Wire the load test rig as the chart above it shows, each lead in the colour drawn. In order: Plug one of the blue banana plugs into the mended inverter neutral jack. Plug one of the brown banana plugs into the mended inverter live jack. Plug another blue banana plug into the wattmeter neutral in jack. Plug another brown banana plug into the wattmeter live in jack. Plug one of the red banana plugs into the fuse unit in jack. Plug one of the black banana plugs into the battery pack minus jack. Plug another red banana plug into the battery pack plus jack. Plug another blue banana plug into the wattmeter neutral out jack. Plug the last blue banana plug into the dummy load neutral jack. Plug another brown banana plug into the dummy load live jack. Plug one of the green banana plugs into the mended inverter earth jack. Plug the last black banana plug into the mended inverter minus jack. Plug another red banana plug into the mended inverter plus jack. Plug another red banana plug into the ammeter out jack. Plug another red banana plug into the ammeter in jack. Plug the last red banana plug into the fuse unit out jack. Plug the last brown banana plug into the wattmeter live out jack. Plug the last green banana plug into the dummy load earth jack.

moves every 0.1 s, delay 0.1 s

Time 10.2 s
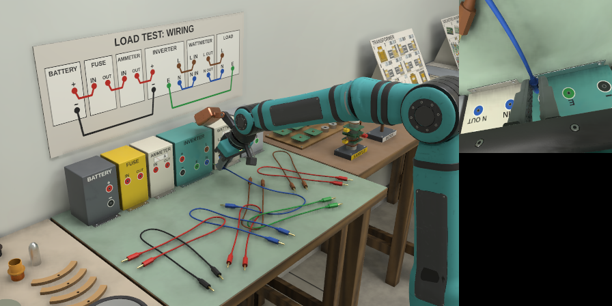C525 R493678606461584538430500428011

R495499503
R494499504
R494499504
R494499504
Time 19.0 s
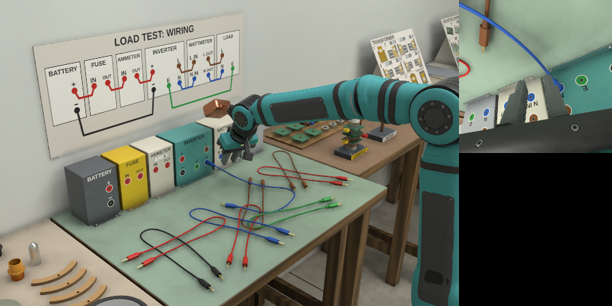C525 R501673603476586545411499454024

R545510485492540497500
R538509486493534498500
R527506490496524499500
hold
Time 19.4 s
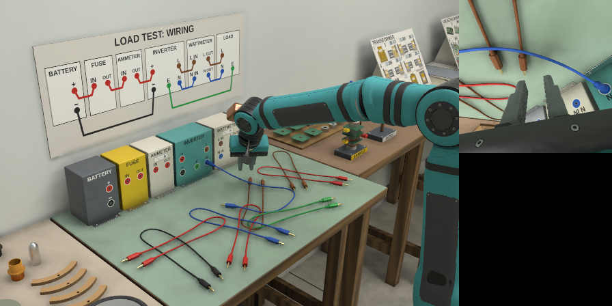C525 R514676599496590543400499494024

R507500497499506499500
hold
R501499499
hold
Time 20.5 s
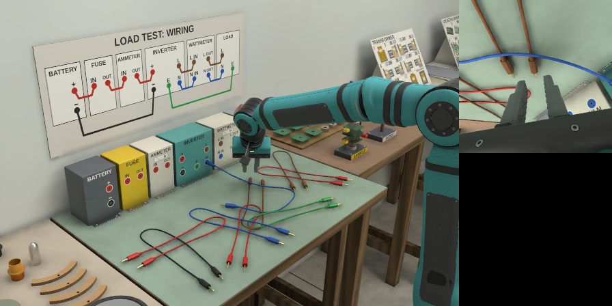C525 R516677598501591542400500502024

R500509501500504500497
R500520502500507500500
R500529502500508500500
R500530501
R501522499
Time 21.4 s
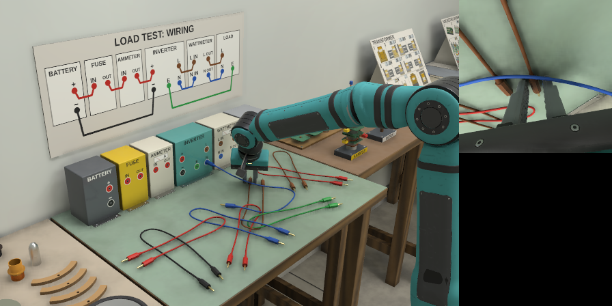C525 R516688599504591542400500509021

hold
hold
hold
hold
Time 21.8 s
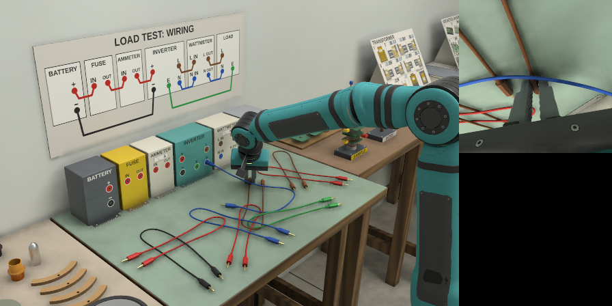C525 R516688599504591542400500509011

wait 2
R498489509
R496478517500499500500
R491459518500493500500
R485447512501485500500
R477448505501473500500
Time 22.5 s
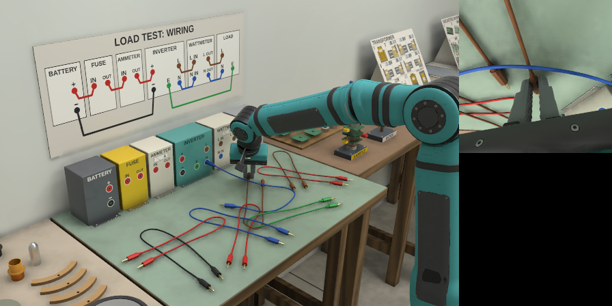C525 R515683603503591541400500508011

R470458501501464500500
R465470500501458500500
R462477500501455501500
R460481501501454501500
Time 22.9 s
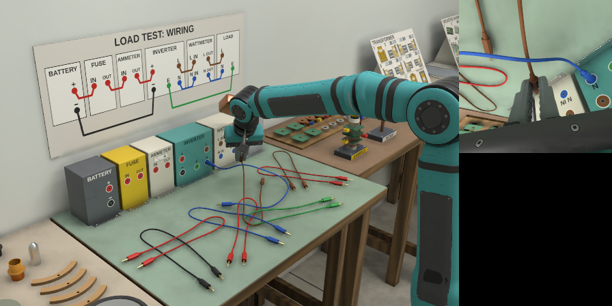C525 R507670604491591541403501476011

R459486503500456501500
R460496508500466501500
R465505513500476501500
R475508512
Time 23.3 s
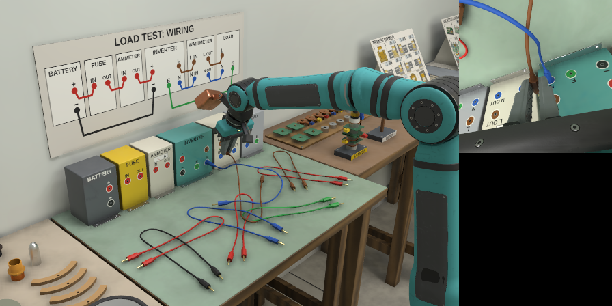C525 R495665605474591533423501436011

hold
R495501502500498501500
hold
hold
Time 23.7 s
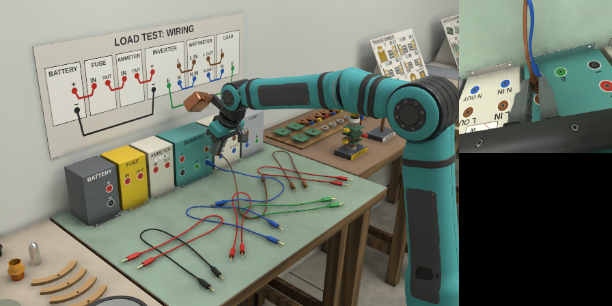C525 R489667608469591530431500428011

hold
hold
R499498501
R498498502
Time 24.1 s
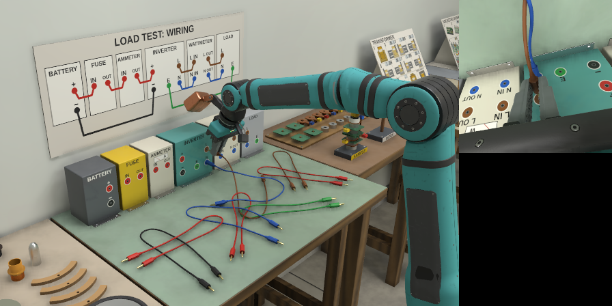C525 R489667608469590529431500428011

R496498504
R495499504
R495499504
R495499504
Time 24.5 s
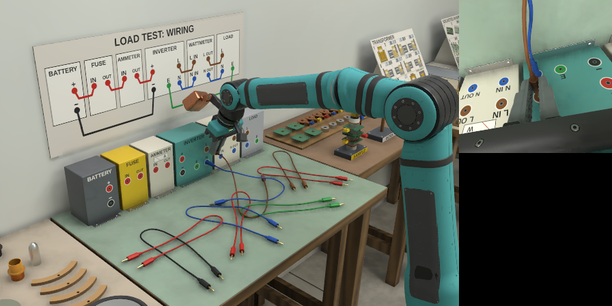C525 R488667609469590529431500428011

R495498505
R494498505
R493498506
R493498506
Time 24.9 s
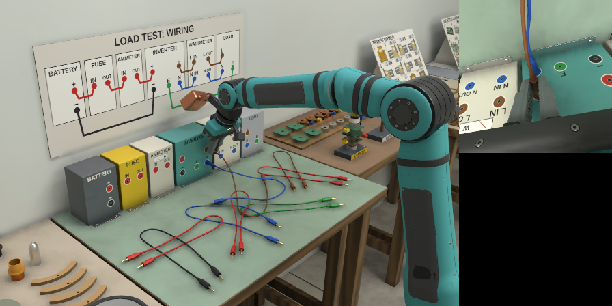C525 R486667611469591529431500428011

R494498506
R493499506
R492499508
R491499508
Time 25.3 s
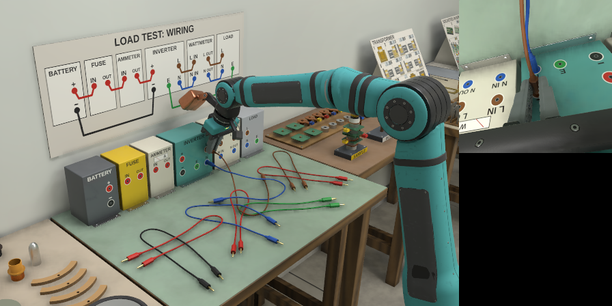C525 R485667612470591528431500428011

R491499508
R500499499500500500500
R500499499501500501500
R500499499502500502500
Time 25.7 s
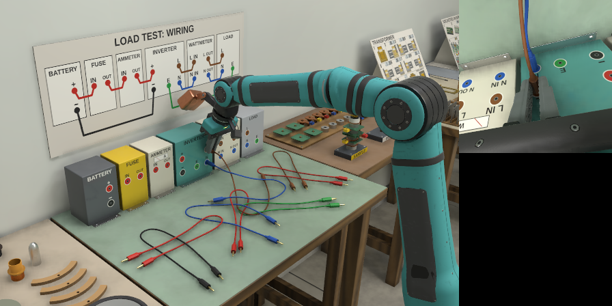C525 R485667612471592527431500428011

hold
hold
hold
R501498499500500500500
hold
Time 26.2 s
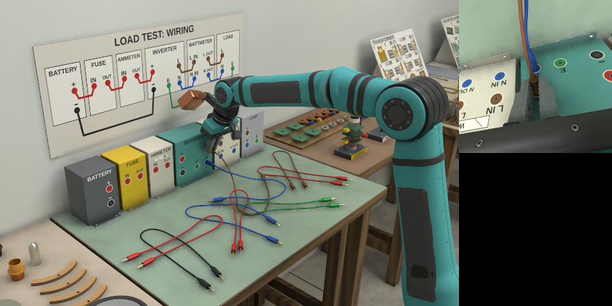C525 R485667612471591528431500428011

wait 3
R501498498500500500513
hold
hold
R500499499
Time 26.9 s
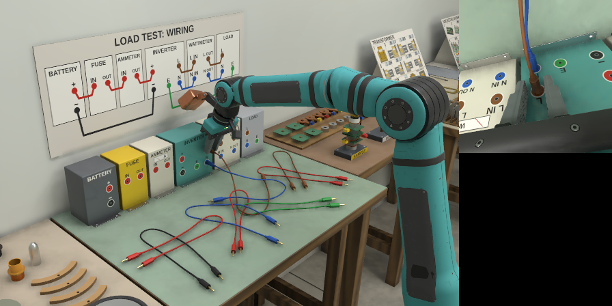C525 R485667612471591528431500428024

R503494496501500501500
R509485489502499502500
R515478474501497501500
R519478455499494499500
R517488438497491497500
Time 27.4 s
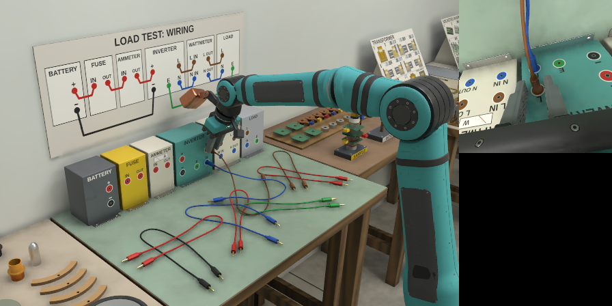C525 R487665610469591529431500427024

R513503427496488495500
R510517424496488495500
R507528424496488495500
R506533430497490496500
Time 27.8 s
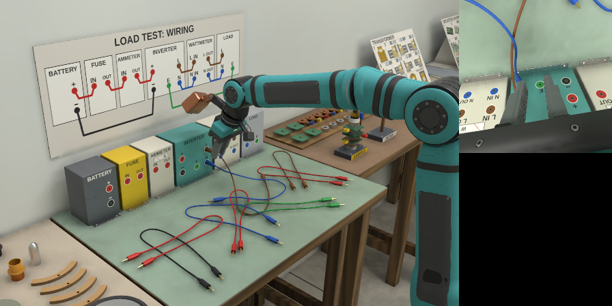C525 R491663591470593523439500420024

R505534439497493496500
R504528454498495497500
R503518472
hold
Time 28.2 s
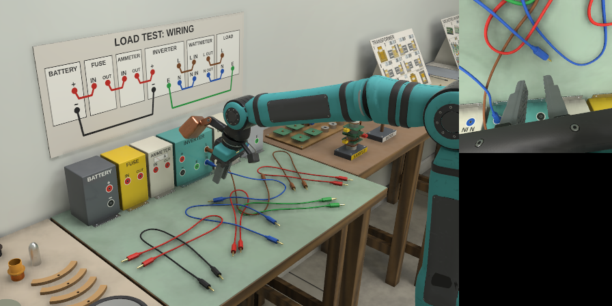C525 R493673571472594518447500415024

hold
hold
hold
R500501499500495501495
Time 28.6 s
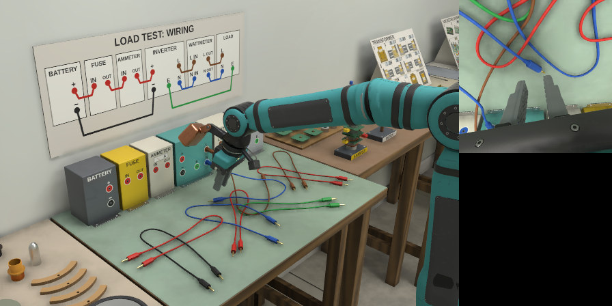C525 R493676568473595517448500415024

R500503500501489502500
R499506500501481503500
R499507500501476504500
R498508500501473504500
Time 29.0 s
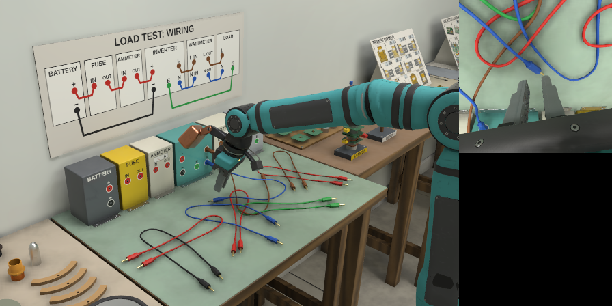C525 R493677568469594514458500409019

R498509501501472505500
R498509501501472505500
R499511501501473504500
R499517500501480503500
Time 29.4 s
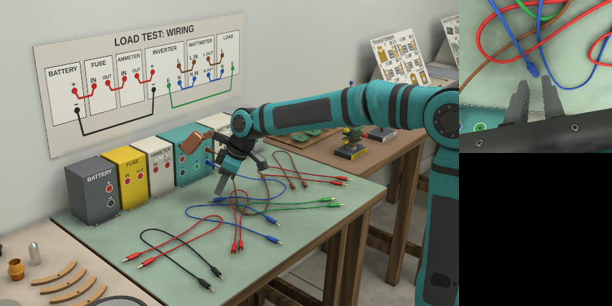C525 R492680568462592505486500401019

R500523500500487502481
R500520499
hold
hold
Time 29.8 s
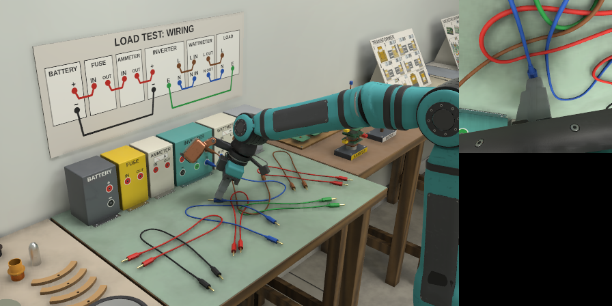C525 R492685568460591499501500400000

hold
R500507500
hold
hold
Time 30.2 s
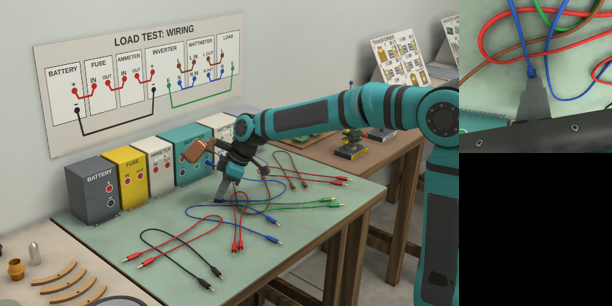C525 R492685568459591499501500400000

R500501500
R500496500500500499524
R500491500501501500500
R501486500501502500500
R501482499
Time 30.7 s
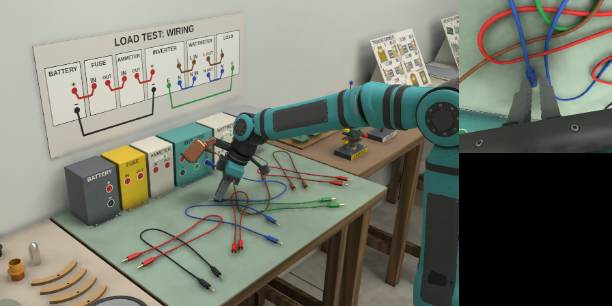C525 R492685569460592499501499400023

R502482499500502500500
R501487499
R501492499500501500500
hold
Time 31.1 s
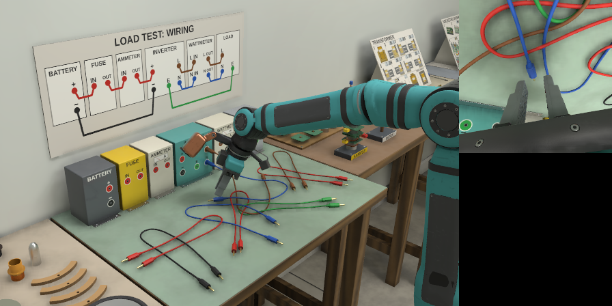C525 R492680569460591500499500400024

hold
hold
hold
R500506501500503500497
R500514502500505500497
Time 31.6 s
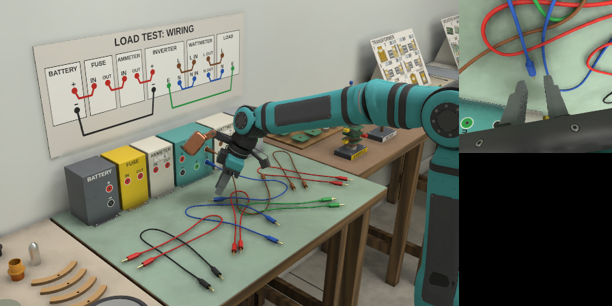C525 R492679569460591500499500400024

R500521502
R501523501
R501517500
hold
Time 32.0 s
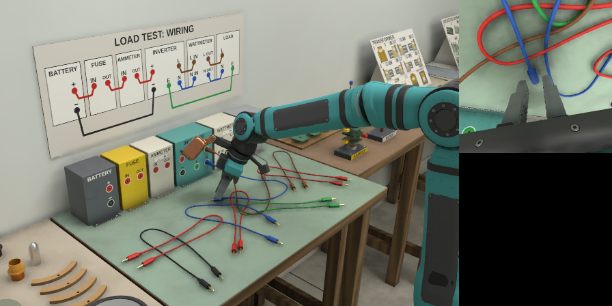C525 R492685569460592502495500400021

hold
R501500499500500500479
hold
hold
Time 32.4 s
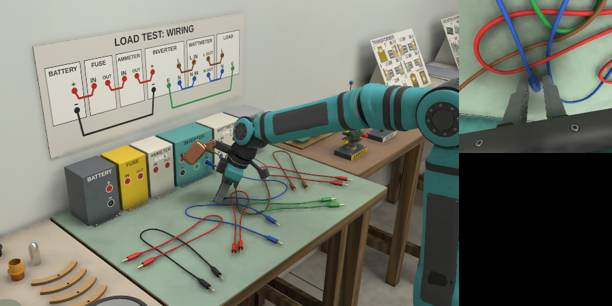C525 R492687569460591502494500400017

hold
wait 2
R510485499
R520469500500501500500
R526448508501505501500
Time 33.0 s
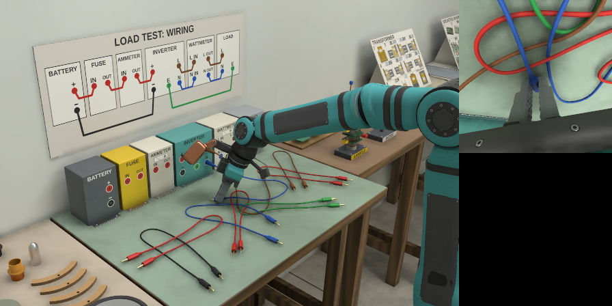C525 R493686569460592502494500400011

R527436522501512503500
R524442546502523506500
R523456568502533509500
R523471585504541511500
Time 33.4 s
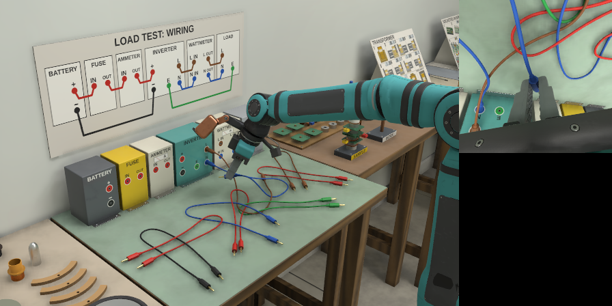C525 R500669577457590508481500402011

R522483593506543511500
R514503589507539509500
R504524579507532507500
R493541559505521505500
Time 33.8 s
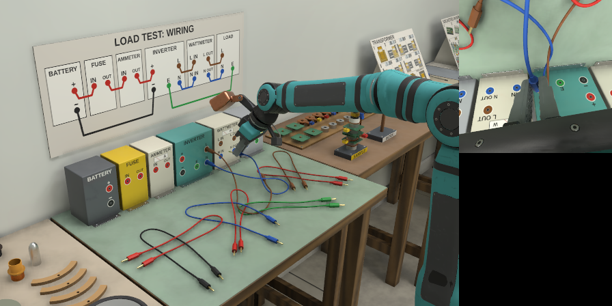C525 R506665604456585530442499418011

R488546539
R490535521
R494521509
hold
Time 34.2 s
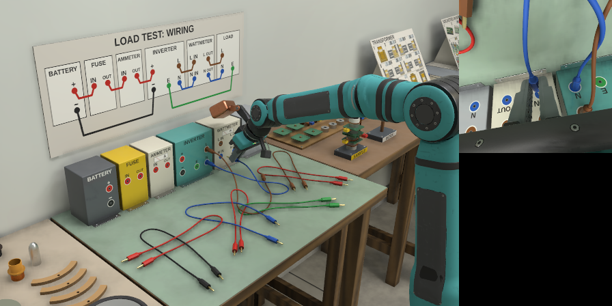C525 R503677617458582539431500427011

hold
R500500499
hold
hold
R498499500
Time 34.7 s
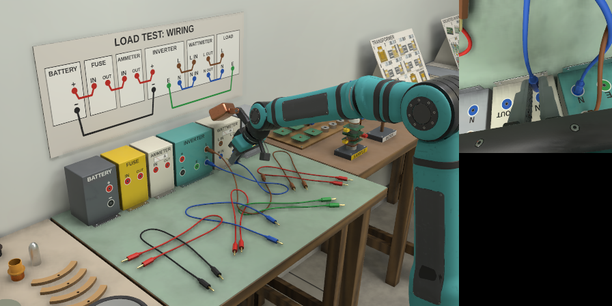C525 R503679617458582539431500427011

R497498502
R495498504
R495498504
R494498505
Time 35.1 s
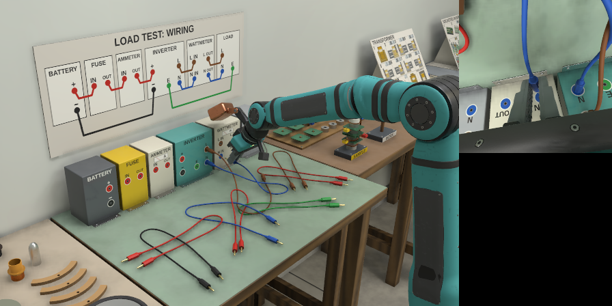C525 R502679618458582539431500427011

R494498505
R494498505
R495499504
R495499504
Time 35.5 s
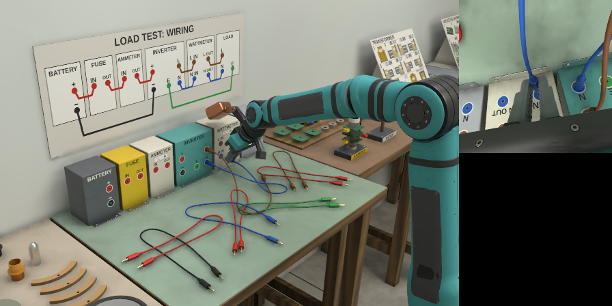C525 R500679620458582539431500427011

R495499504
R494498505
R494498505
R494498505
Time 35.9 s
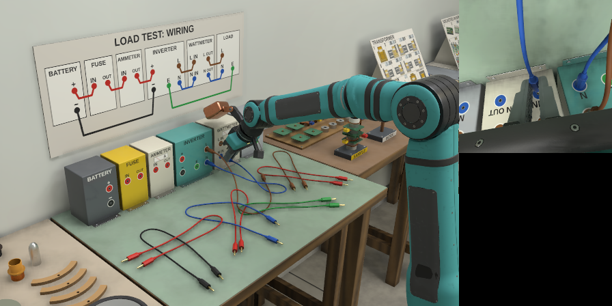C525 R498679621458582539431500427011

R494499505
R494499505
R493499505
R493499505
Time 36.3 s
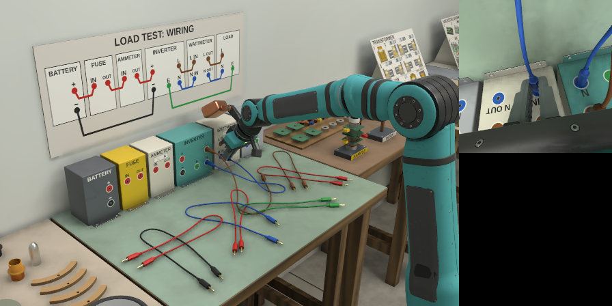C525 R497679623458582539431500427011

R493499505
R492499507
R491499508
R490499509
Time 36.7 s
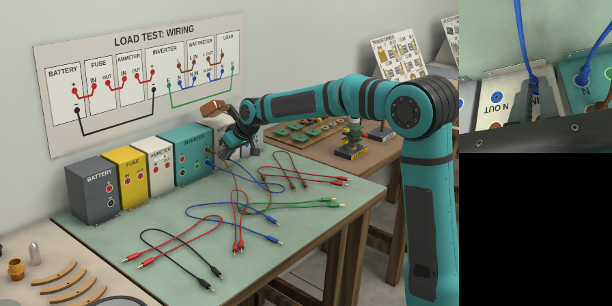C525 R496679624459583539431500427011

R490499508
R500499499501500501500
hold
hold
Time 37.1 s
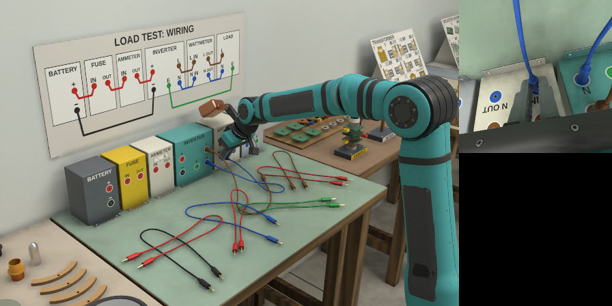C525 R495679624460583538431500427011

hold
hold
hold
R501498499500500500500
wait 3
R501498498500500500513
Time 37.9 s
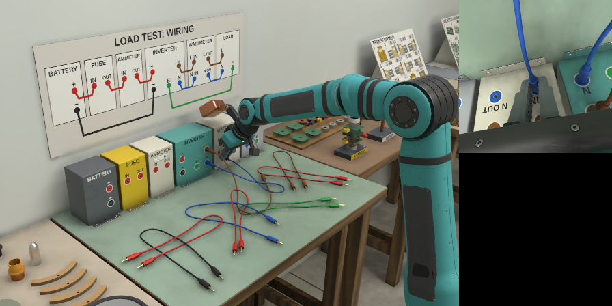C525 R495679624459583539431500427011

hold
hold
hold
R501494498501500501500
R505482494
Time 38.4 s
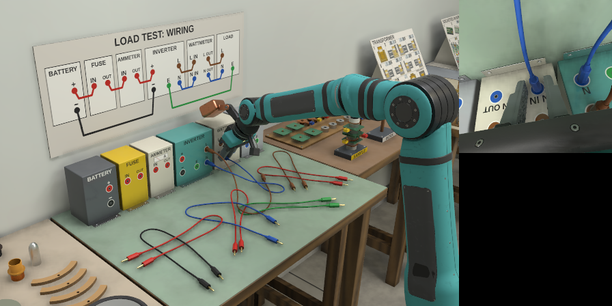C525 R495679624459583538431500427024

R512466488501502501500
R523452480499507499500
R535448474497514497500
R546461470494524495500
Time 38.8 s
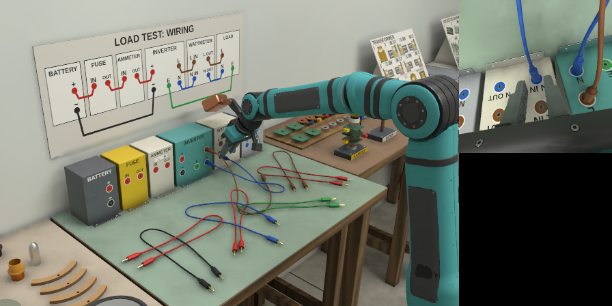C525 R498672622459582540430500428024

R554483468492533494500
R559511468490537494500
R558531469490535494500
R550541473492527496500
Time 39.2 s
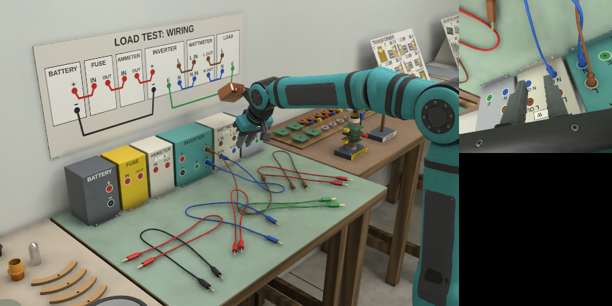C525 R513664613475587542413499451024

R538541479495519497500
R524529487
R512516493
hold
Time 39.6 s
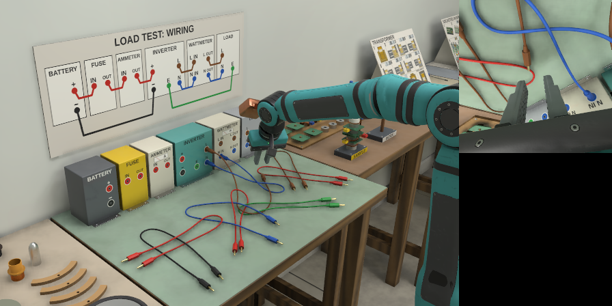C525 R526675606488590541404499474024

hold
hold
hold
R501503499500504500500
R501508499500507500500
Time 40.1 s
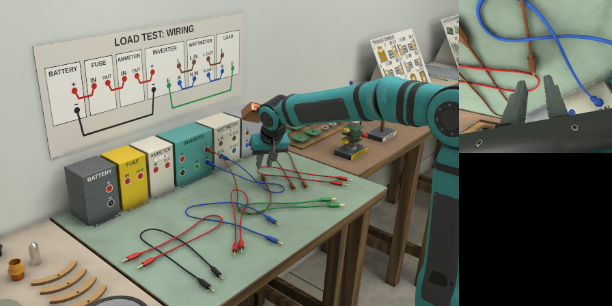C525 R527677606489591541403500475024

R501516499500511500500
R501522499500512500500
R501525499500510500500
R501523500
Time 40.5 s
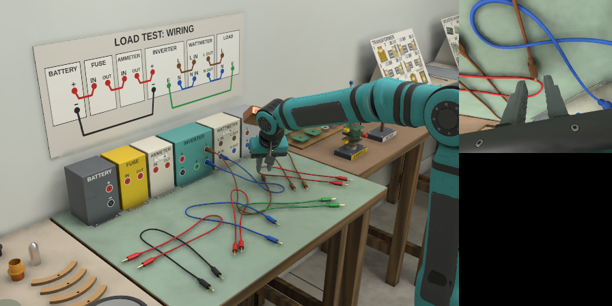C525 R527681606493591541401500484024

R501516500
hold
hold
R501500499500500500476
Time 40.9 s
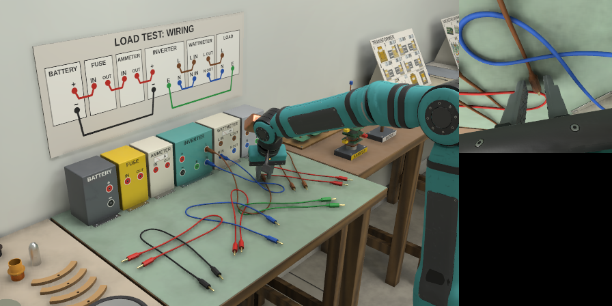C525 R527687606495591542401500489024

hold
hold
hold
hold
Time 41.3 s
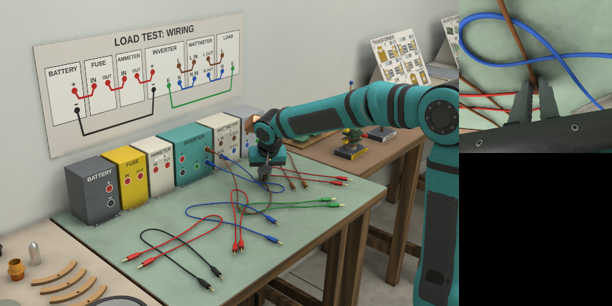C525 R527688606495591542401500489011

hold
R500480499
R499460499500499500500
R494436501500493500500
R486426504499486500500
R473437509498473499500
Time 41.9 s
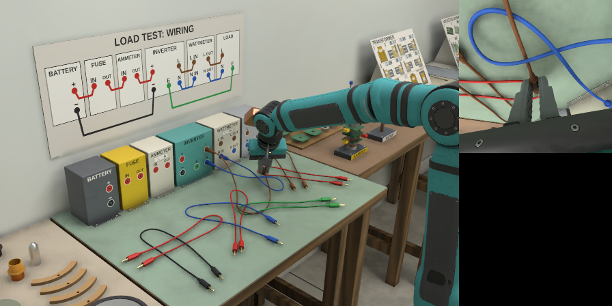C525 R527679606495591541401500488011

R460457514498462499500
R449479519497454499500
R444493524498452499500
R448505526498462500500
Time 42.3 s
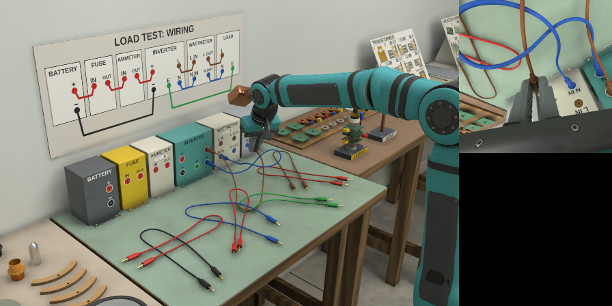C525 R517664610484592536410501456011

R456513526499474500500
R470513519
hold
R493502504500498501500
